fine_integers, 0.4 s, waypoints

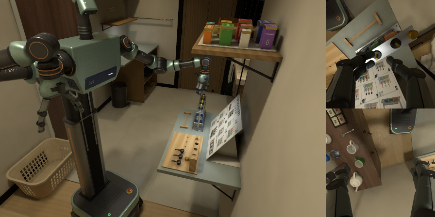R 331 -395 490, 0 0 -100, 0 100 0, 126, tips 0 -75 146, 12 74 147, -12 74 147. L 492 583 226, 0 1 -100, 36 93 1, 24, tips 0 21 145, 12 -20 147, -12 -20 147. Base. Camera 916 -744 882, -42 75 -51, 87 50 3
33119,-39460,49043,2,-31394,0,12610,0,-7489,14559,1152,7364,14674,-1152,7364,14674,49161,58349,22621,-5759,-30881,-126,2371,0,2086,14541,1151,-1989,14654,-1151,-2001,14686,0,0,0

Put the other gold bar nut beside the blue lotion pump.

33129,-39491,49038,0,-31402,-26,12610,0,-7487,14560,1152,7360,14675,-1151,7360,14675,51183,43424,19680,-3482,-31284,-23,2399,0,2128,14554,1151,-1972,14698,-1152,-1987,14692,-6,9,1
